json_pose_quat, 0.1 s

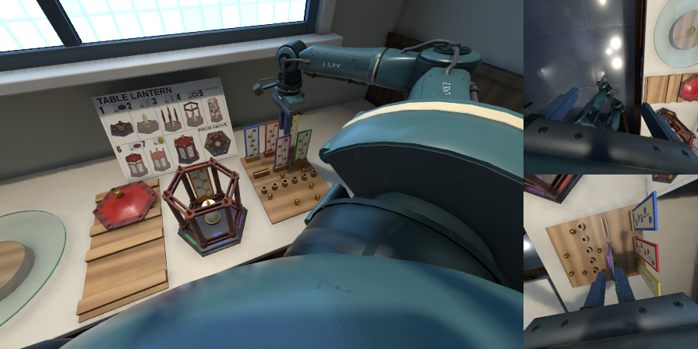R 391 -528 980, 0 0 -100, 89 -45 0, 20. L 299 332 1200, -1 0 -100, 70 -71 0, 110. Base. Head -49 48. Camera 81 -60 1372, 44 -51 -74, -76 -66 0
{"right": {"position": [0.391, -0.528, 0.980], "rotation": [0.001, -0.851, -0.526, -0.002], "gripper": 0.020}, "left": {"position": [0.299, 0.332, 1.200], "rotation": [0.000, 0.925, 0.379, -0.004], "gripper": 0.110}, "base": [0.000, 0.000, 0.000], "head": [-0.856, 0.832]}

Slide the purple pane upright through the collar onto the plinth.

{"right": {"position": [0.391, -0.528, 0.961], "rotation": [-0.003, -0.853, -0.522, 0.003]}, "head": [-0.855, 0.832]}
